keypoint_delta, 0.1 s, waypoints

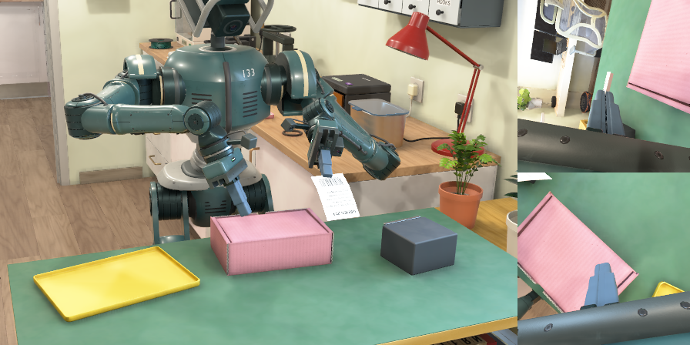R -19 566 1428, 42 90 -14, -31 -1 -95, 0. L 158 519 1528, 4 42 -91, -14 90 41, 0. Base. Camera 697, 1 32 95, 100 -2 0

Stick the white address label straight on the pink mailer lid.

R500500500501500504498500496 L394497482503499500503498500 B500500500
